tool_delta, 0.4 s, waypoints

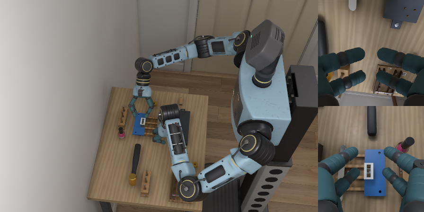R -78 1487 977, -7 74 -66, -99 0 11, 36, tips 19 -26 131, 19 26 131, -19 26 131, -19 -26 131. L 38 1492 839, -3 100 0, 100 3 2, 14, tips 19 15 109, 19 -15 109, -19 -15 109, -19 15 109. Base. Camera 1606, 0 82 57, 100 0 0

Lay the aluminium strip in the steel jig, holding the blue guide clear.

R500500500500502500501t500500500i500501500m500501500r500499500 L501500495497500515501t500500500i500499500m500499500r500500500 B500500500
